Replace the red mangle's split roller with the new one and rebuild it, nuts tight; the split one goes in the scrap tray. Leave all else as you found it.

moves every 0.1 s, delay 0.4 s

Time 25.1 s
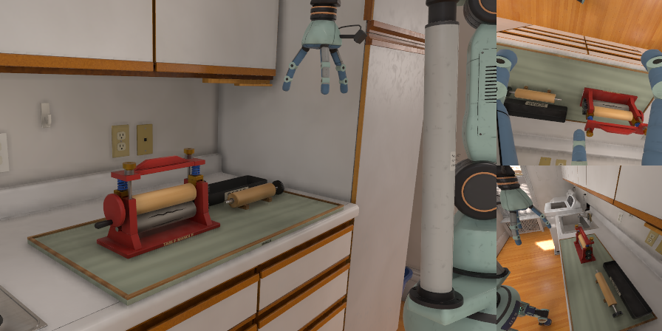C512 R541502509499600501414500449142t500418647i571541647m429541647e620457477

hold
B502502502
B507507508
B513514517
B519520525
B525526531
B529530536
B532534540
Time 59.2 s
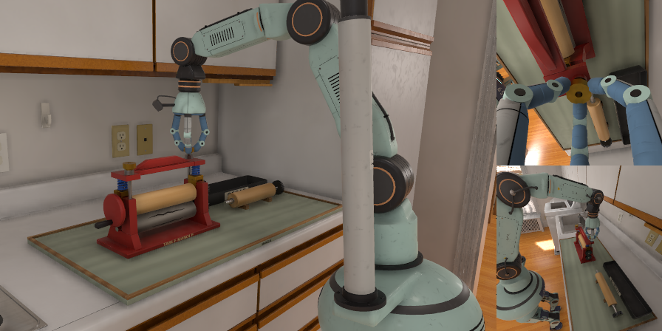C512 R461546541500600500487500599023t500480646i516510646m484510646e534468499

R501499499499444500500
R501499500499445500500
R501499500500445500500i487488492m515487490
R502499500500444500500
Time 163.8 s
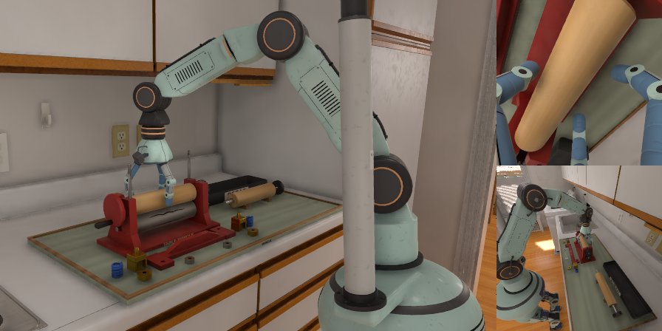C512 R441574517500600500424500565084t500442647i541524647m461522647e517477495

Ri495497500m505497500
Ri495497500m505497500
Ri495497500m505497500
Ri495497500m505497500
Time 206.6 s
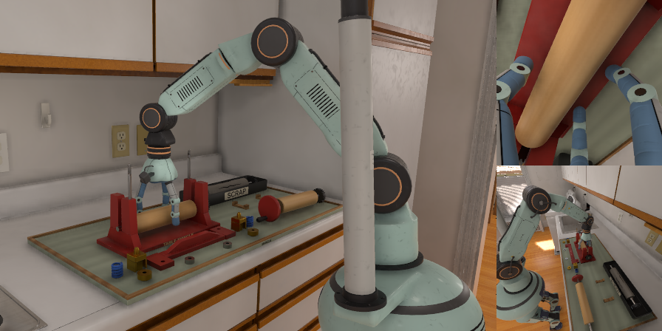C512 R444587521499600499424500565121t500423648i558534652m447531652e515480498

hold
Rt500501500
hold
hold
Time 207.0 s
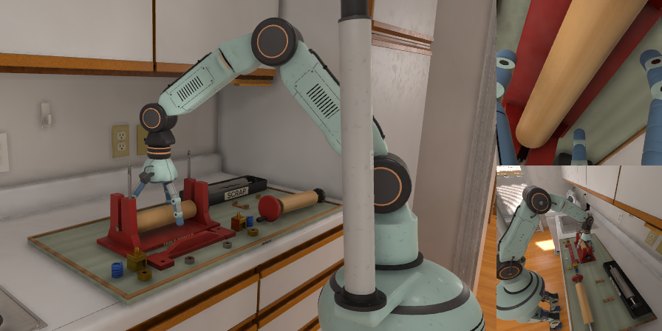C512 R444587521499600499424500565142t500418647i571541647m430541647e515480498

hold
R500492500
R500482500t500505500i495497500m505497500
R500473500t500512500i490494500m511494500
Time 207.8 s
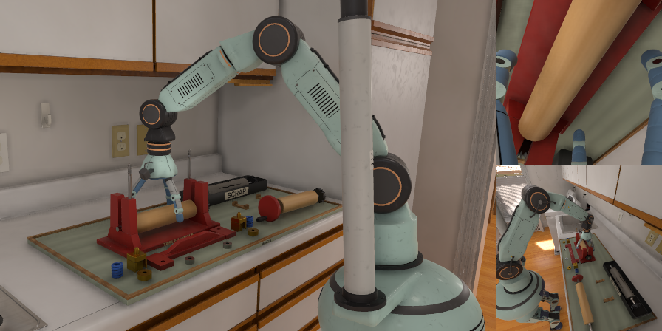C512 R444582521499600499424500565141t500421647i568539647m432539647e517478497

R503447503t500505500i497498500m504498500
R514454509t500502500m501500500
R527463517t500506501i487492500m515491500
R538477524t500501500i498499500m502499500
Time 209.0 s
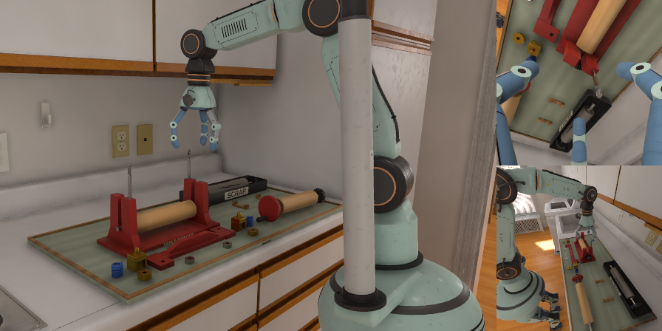C512 R472541538499600499424500565101t500441647i550529647m450529646e546462493

R541523527
R540528525
R538530524
R538531524
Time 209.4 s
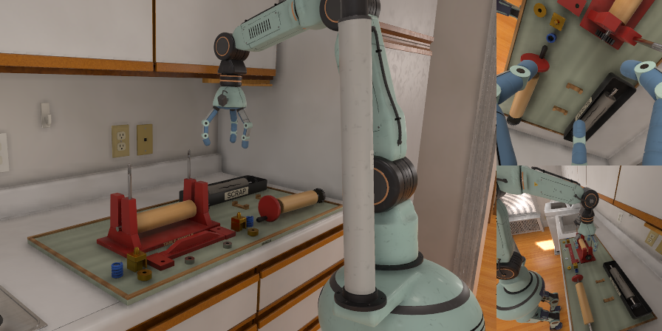C512 R490542549499600499424500565103t500440647i552530646m449530646e552460493

R538531524
R538531524
R537530524
R535528522
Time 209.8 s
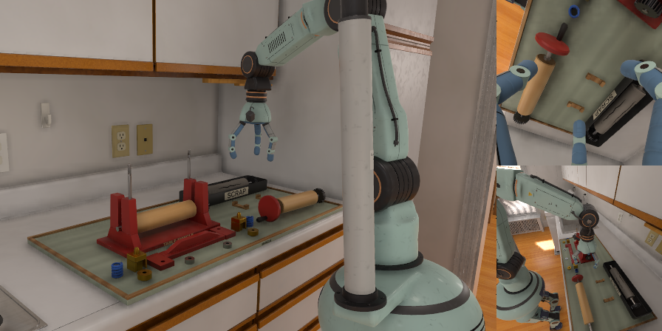C512 R509555561499600499424500565103t500440647i552530646m449530646e555461496

R531526520
R522519514
R514511509
R506505504
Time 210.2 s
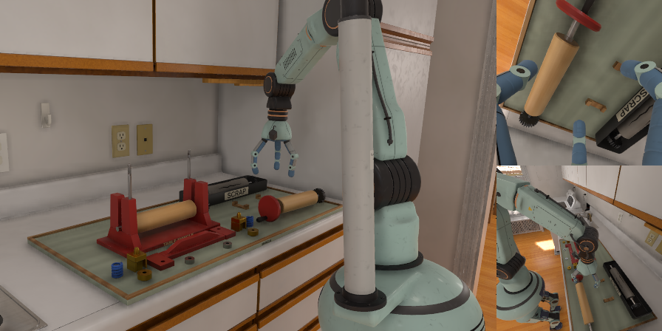C512 R524567570499600499424500565103t500440647i552530646m449530646e555462502

hold
R500500500501500500500
hold
hold
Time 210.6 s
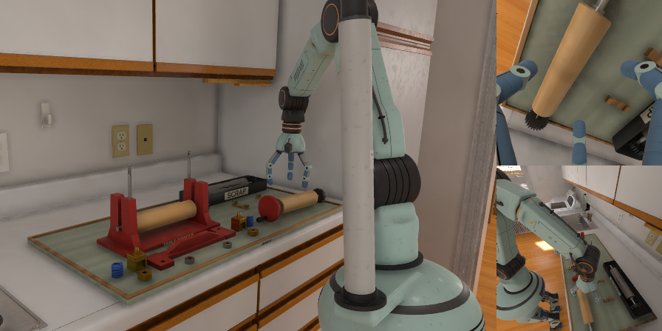C512 R535576577500600499424500565103t500440647i552530646m449530646e555465509

R500506501
R499513502
R499521502
R500525502500499500500
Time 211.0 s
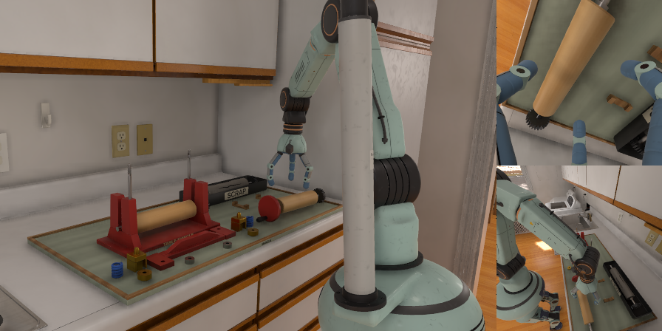C512 R535576577499600500424500565103t500440647i552530646m449530646e555464509

R500524501
R500520501
R500515500
R500510500
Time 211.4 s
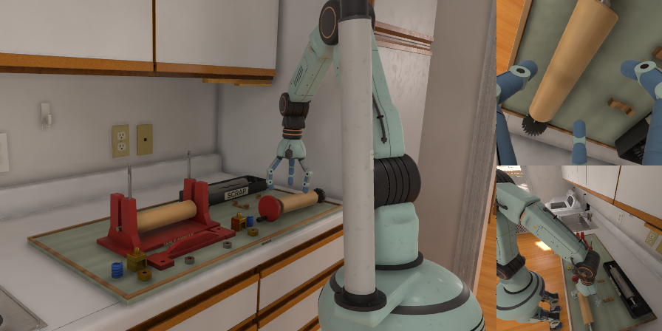C512 R535583578500600500424500565103t500440647i552530646m449530646e553467514

R500505500
hold
hold
Rt500508500i495497500m505497500
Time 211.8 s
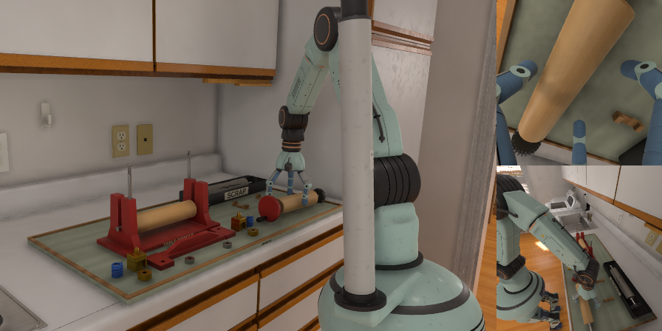C512 R535591578500600500424500565103t500440647i552530646m449530646e552469518

hold
Rt500506500i495497500m505497500
Rt500497500i495497500m505497500
R500500500t500496500i495497500m505497500
Ri495497500m505497500
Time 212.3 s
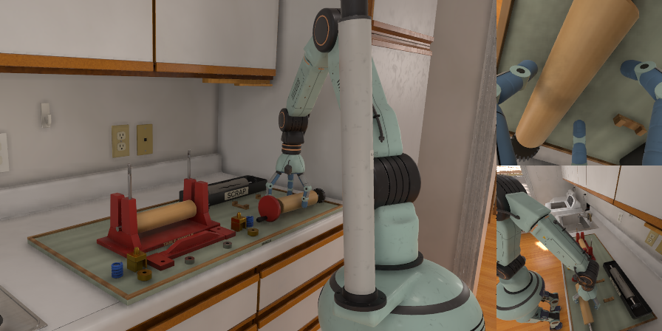C512 R535592578500600500424500565098t500444647i550528646m451529646e552469518

Ri495498500m505497500
Ri496498500m504497500
Ri496498500m504497500
Ri496497500m504497500
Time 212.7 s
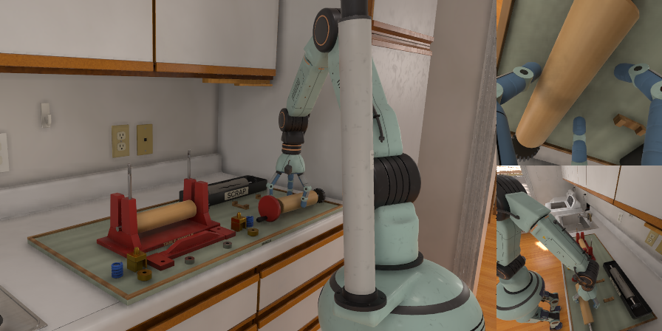C512 R535592578500600500424500565089t500443647i544525646m457525646e552469518

Ri496497500m504498500
Ri496497500m504498500
Ri496498500m504498500
Ri496498500m504498500
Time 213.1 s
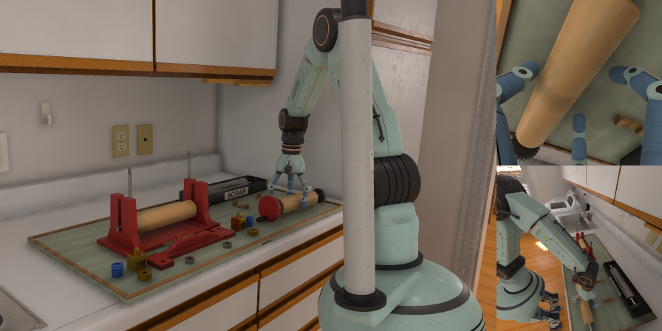C512 R535592578500600500424500565082t500442647i539523646m461522646e552469518

Ri496498500m504498500
Ri496498500m504498500
Ri496498500m504498500
Ri496498500m504498500
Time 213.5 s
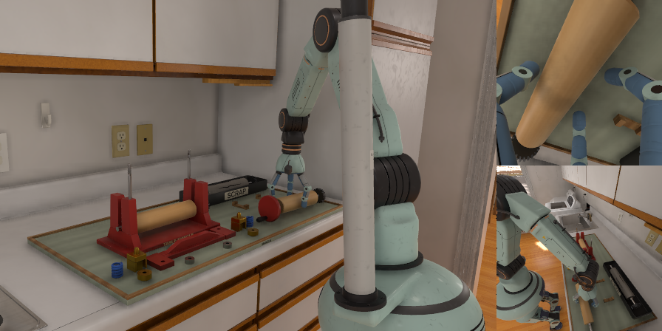C512 R535592578500600500424500565075t500442647i535520646m466520646e552469518

Ri496498500m504498500
Ri496498500m504498500
Ri496498500m504498500
Ri496498500m504498500
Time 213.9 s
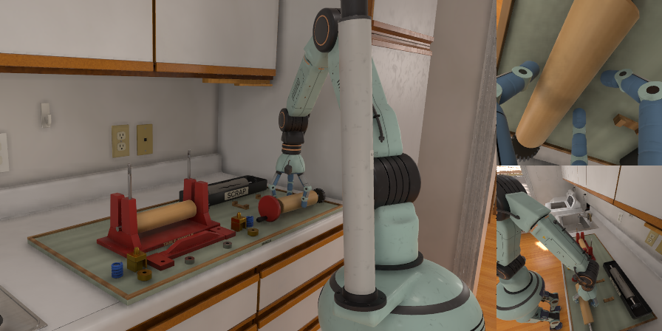C512 R535592578500600500424500565069t500442647i530517646m470517646e552469518

Ri496498500m503498500
Ri496498500m503498500
Ri496497500m503498500
Ri496497500m503498500
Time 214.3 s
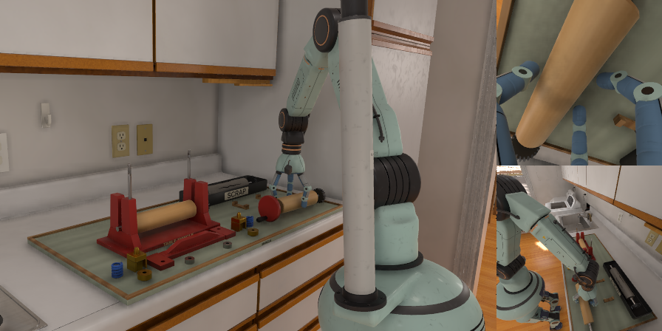C512 R535592578500600500424500565062t500442647i526515646m475515646e552469518

Ri496497500m503498500
Ri496498500m503498500
Ri496498500m504498500
Ri496498500m501499500
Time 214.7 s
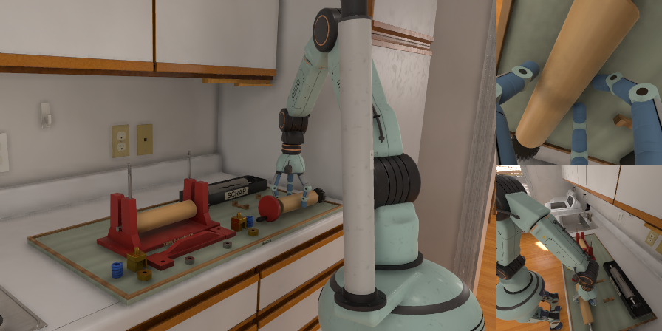C512 R535592578500600500424500565056t500442647i521512646m478513646e552469518

Ri496498500m498501500
Ri496498500
Ri496498500
Ri496497500
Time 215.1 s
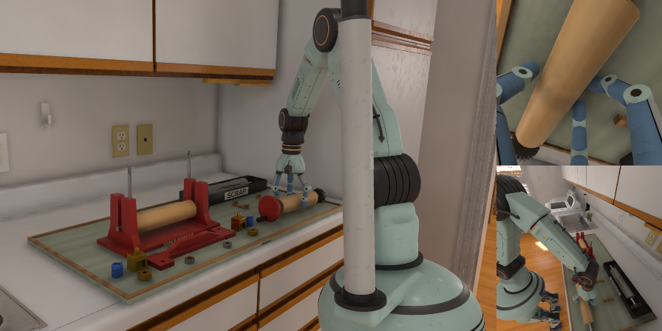C512 R535592578500600500424500565049t500442647i517510647m482511646e552469518

Ri496497500
Ri495497500
Ri495497499
Ri494496499
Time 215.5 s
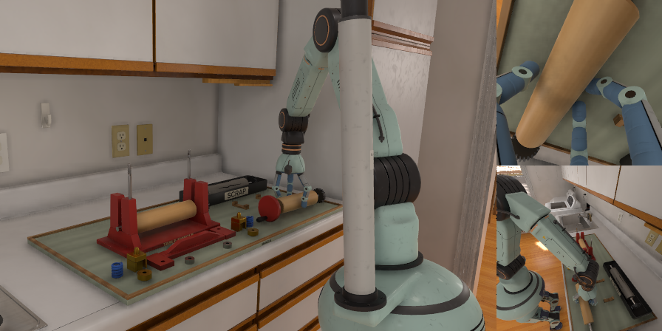C512 R535592578500600500424500565048t500442647i513508647m480512646e552469518

Rt500502500i496497499
Rt500513499i488492492m512493495
Rt500528496i475484478m527484484
Rt500542489i465478460m538478468
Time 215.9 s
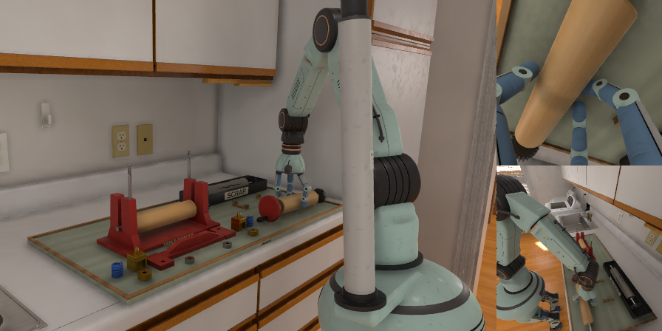C512 R535592578500600500424500565045t500442647i508506647m479512646e552469518

Rt500543487i466476458m532482470
Rt500544486i465476458m531482471
hold
Ri466475459
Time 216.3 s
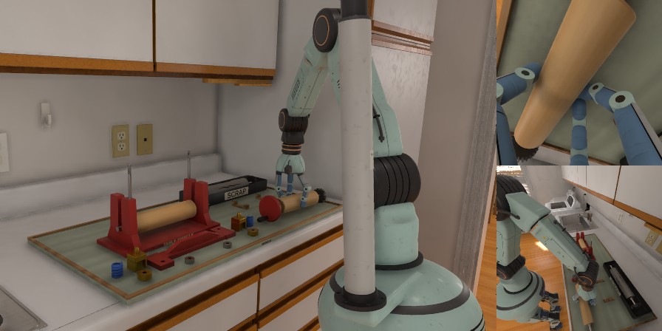C512 R535592578500600500424500565031t500447646i502505645m489506642e552469518

hold
hold
hold
hold
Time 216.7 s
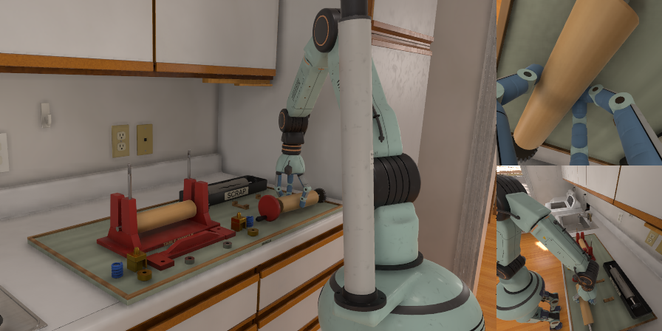C512 R535592578499600500424499564029t500449646i500506644m491506641e552469518

R500498500
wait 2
R500494500
R500490500
R500486500
R500482499
R500481499
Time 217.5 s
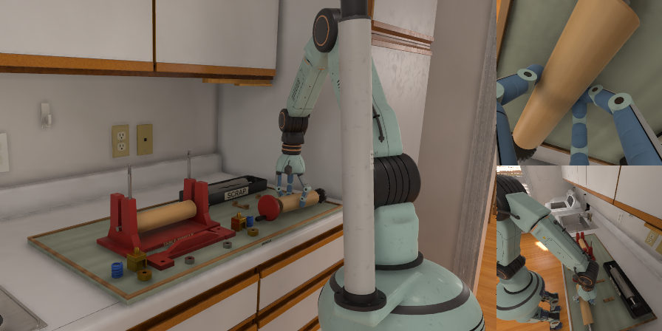C512 R535592578499600500424499565029t500449646i500506644m491506641e552469517

R500483500
R500489500
R500495500
hold
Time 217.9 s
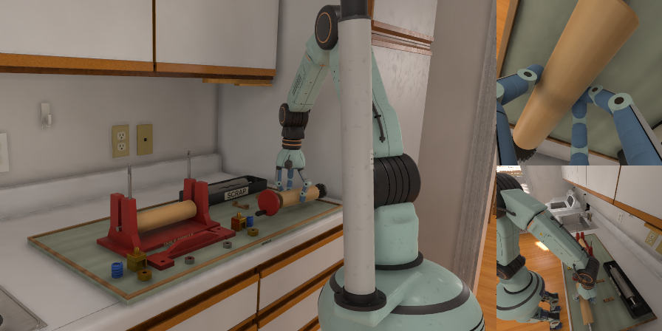C512 R535586578499600500424499565029t500449646i500506644m491506641e553467514

hold
hold
R501498500499500499500
R498496498
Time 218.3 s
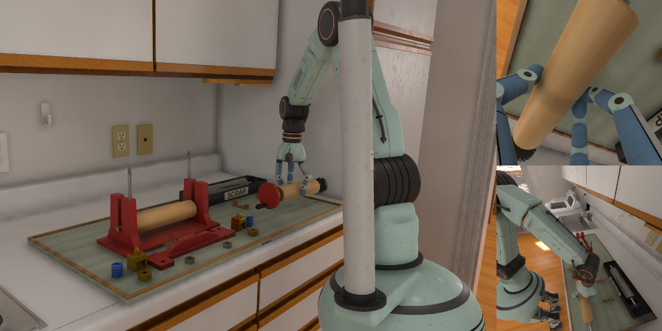C512 R535582578499600500424499565029t500449646i500506644m491506641e554466513

R494494495
R486488490
R478481484
R470476480
R466473477
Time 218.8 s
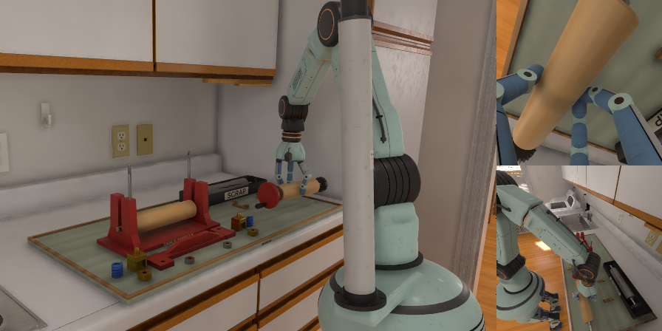C512 R534582578500600500424500565029t500449646i500506644m491506641e554466512

R464471476500499500500
R463470475i467473458
R463470475
R462470475
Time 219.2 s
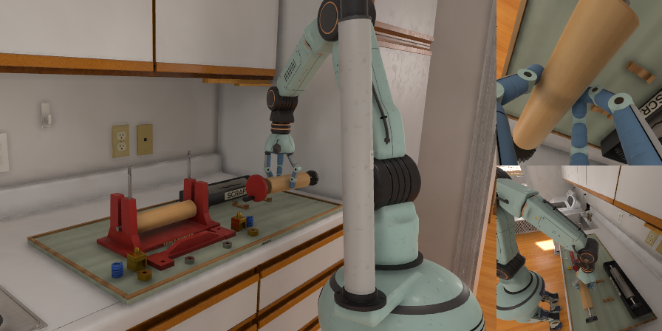C512 R521573570500600500424500565029t500449646i500506644m491506642e553463504

R462471475
R463471475
R463472474499499500500
R462475474
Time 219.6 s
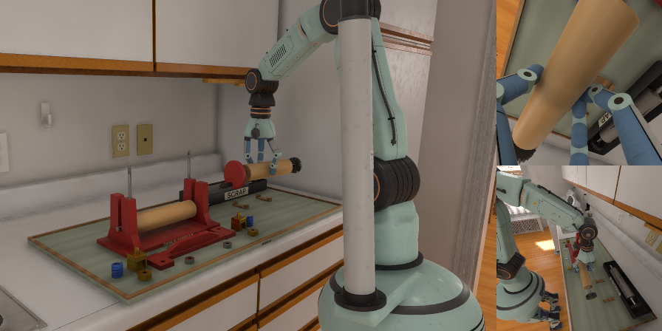C512 R505560559500600501423500564029t500449646i500505644m491505642e553461496

R461477474
R460479473
R459481473
R459482472
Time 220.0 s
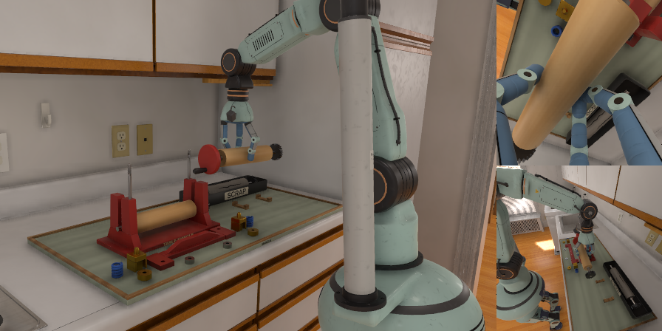C512 R489549548500600500423500564029t500449646i500505644m490505642e551461493

R459483472500499500500
R459484472
R459484472
R458483472
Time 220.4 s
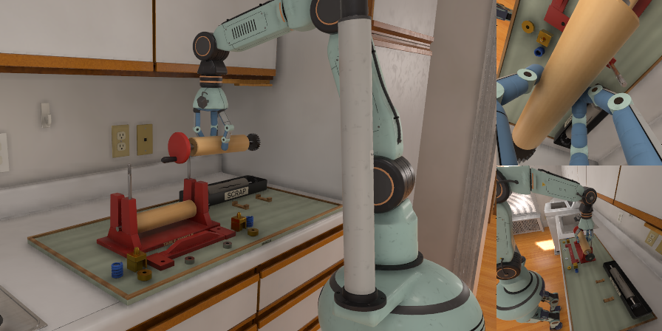C512 R471541536500600500423500564029t500449646i500505644m490505642e544463493

R460491473
R464507475
R474524482
R487540492
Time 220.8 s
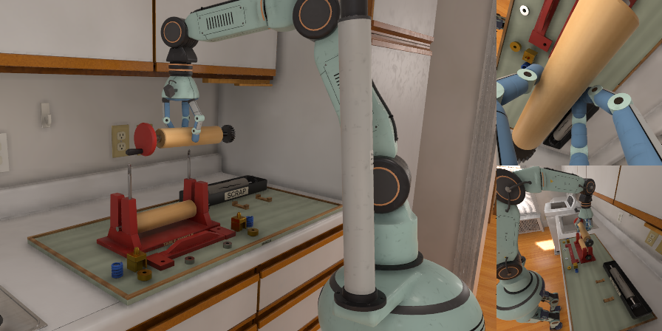C512 R455535525500600501422500563029t500449646i500505644m490505642e536466493

R497548498
R501546500
R502536500
R502525500
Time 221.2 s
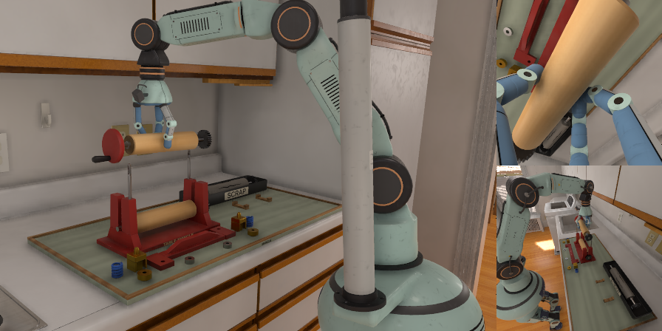C512 R440544516500600500422500563029t500449646i500505644m490505642e523472493

R501514500
hold
R501499500
hold
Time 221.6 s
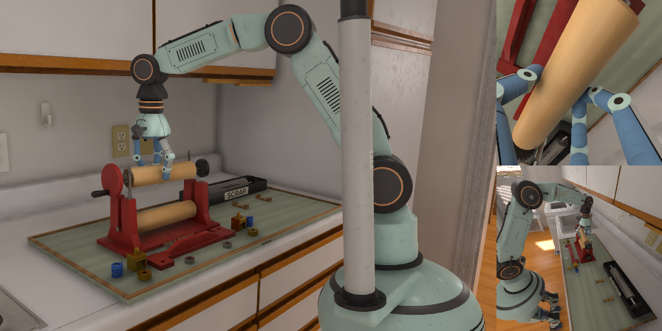C512 R440561516500600500422500563029t500449646i500505644m490505642e521474494

hold
hold
R500500501500499499500
R500503501501499498500
R500505501
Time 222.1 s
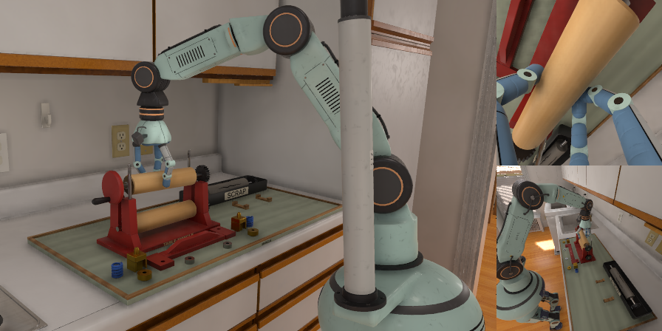C512 R441563516500600500422500563029t500449646i500505644m490505642e521474494

R501505500501500498500
R501506500
R500507500
R500509500500500500500i468472458
R501510500
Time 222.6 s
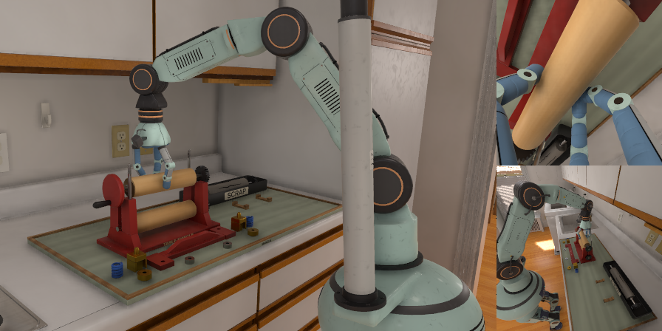C512 R440565517501600502422500562029t500449646i500505644m490505642e519475494

R501511500
R500512500
R500510500
R500507500
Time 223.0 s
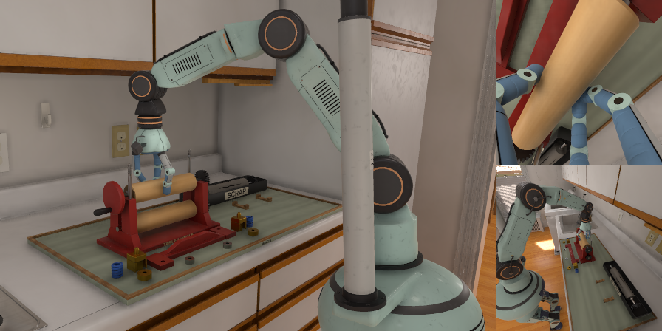C512 R441569517502600502422500562029t500449646i500505644m490505642e518476494

hold
hold
R501499500
hold
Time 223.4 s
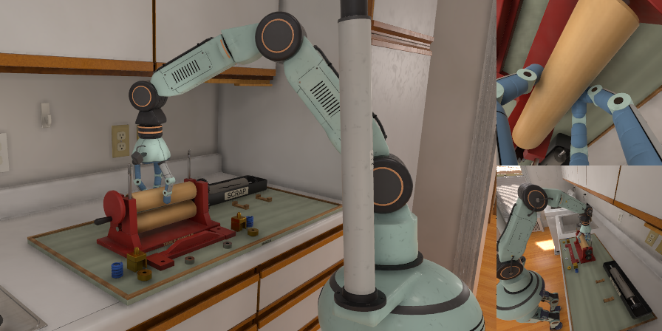C512 R441574517502600502422500562029t500449646i500505644m490505642e516477494

R500501500500500500500t500536491i471475466m529484475
Rt500532494i481481481m522488485
Rt500511503i505495501m496503506
Rt500486505i547523509m459524511
Rt500474501i565534503m444532506
Rt500474498i556529501m448529499
Rt500484497i532516495m469517493
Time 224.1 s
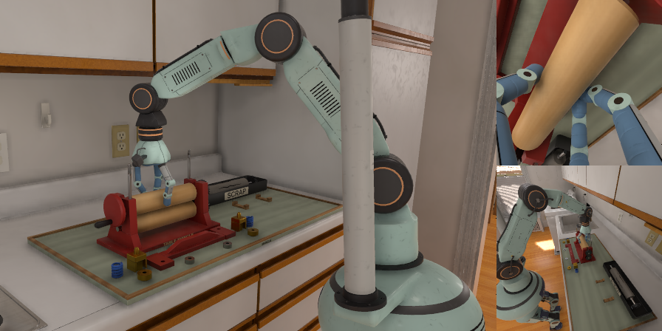C512 R441575517502600502422500562030t500448647i501506645m490506643e516478494

Rt500492498i517508494m486508495
hold
Rt500497499
Rt500497499
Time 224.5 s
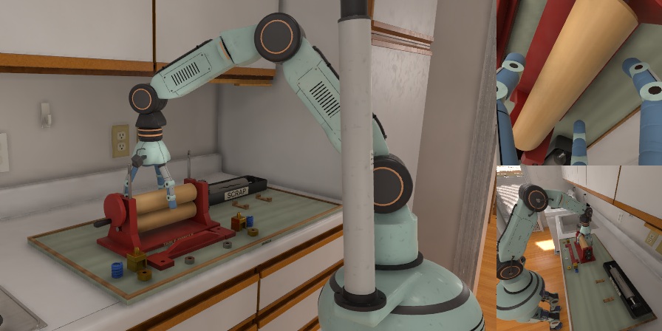C512 R441575517502600502422500562128t500424648i559535651m438536650e516478495

Rt500499500
R501498500t500501500
R500496500
R500494500t500501500
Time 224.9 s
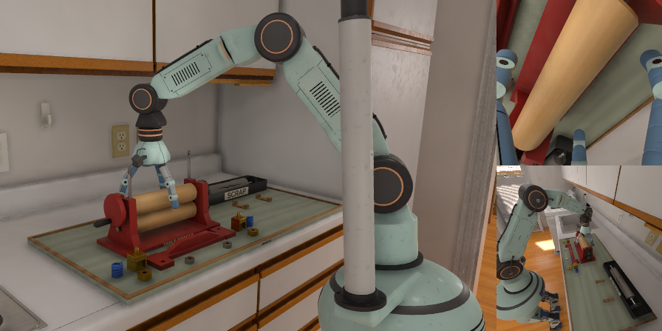C512 R441575517502600502422500562142t500417647i571541647m429541647e516478495

R500491500
R500488500
R500486500
R500485500t500512500i489494500m510494500
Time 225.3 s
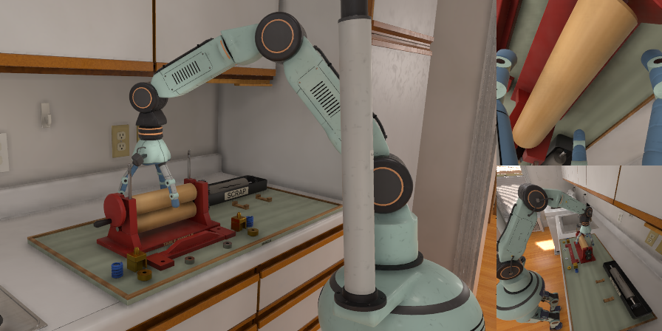C512 R441574517502600502422500562142t500418647i571541646m429541647e516477494

R500484500
R502483500t500511500i490494500m509495500
R505482499t500507500i491495500m508495499
R511482498t500506500i490494500m509495500
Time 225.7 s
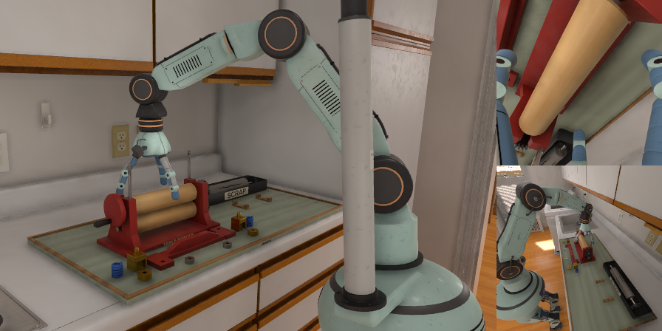C512 R441568517502600502422500562142t500421647i568539647m431540647e518476494

R516484496t500505500i490494500m509495500
R520487496t500506500i490494500m510495500
R522488496t500507500i490494500m509495500
R523490496499501500500t500508500i490494500m509494500
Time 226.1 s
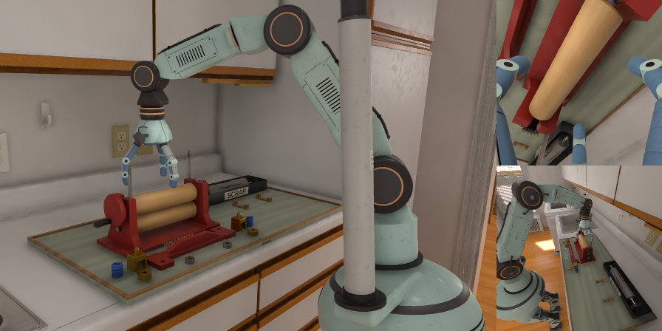C512 R443560516502600502422500562113t500434647i555531647m444532647e522473493

R523493497t500508499i490494496m510494499
R523496499t500508500i490494492m510494496
R524500501t500508500i489494488m510494492
R524505504500501500500t500508500i489494489m512493487
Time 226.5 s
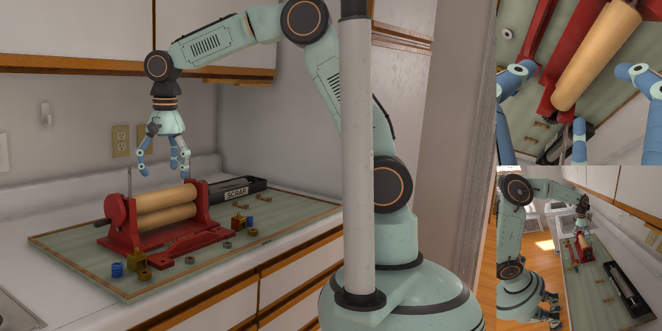C512 R453555514502600502422500562090t500442647i543524647m455526647e531467491

R522509506t500512493i490495493m510494489
R520512507t500512490i491495497m509495493
R519514508t500512488i490494499m508495498
R519514508499500500500t500511492i496497500m510494500
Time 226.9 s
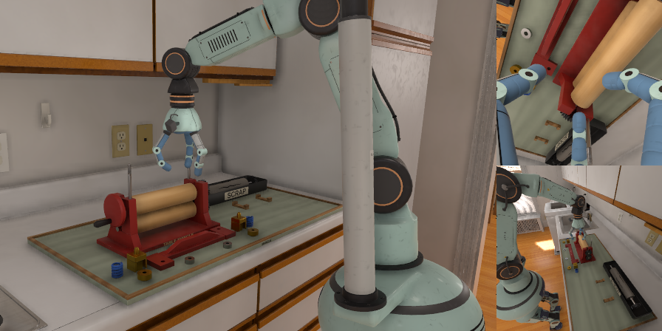C512 R463555514501600502422500563062t500452647i529516635m469518639e540463489

R518514508499501500500t500509495i496497500m504498500
R518515508t500507498i497498500m505498500
R518515508t500507499m503499500
R518514508t500507500
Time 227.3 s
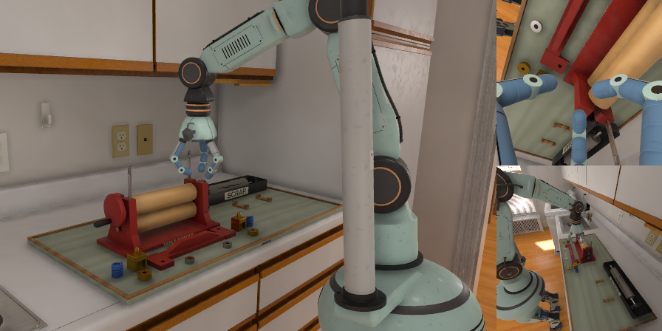C512 R471560517501600501423500563038t500466636i519511633m478512633e544462489

R518514509500501500500
R518515509t500504500
R519515508t500501499i497499498m503498498
R518514508500500501500t500505497i492496495m508495495
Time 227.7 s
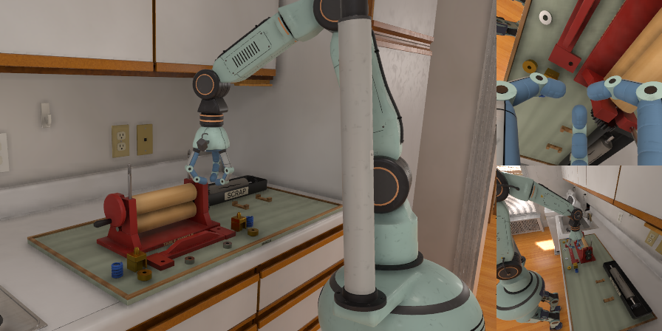C512 R479567521501600501423500564024t500477633i516509633m484510633e547461490

R517514508t500501500i500501500m499500500
R516513507
R514511506
R512509505m498501501
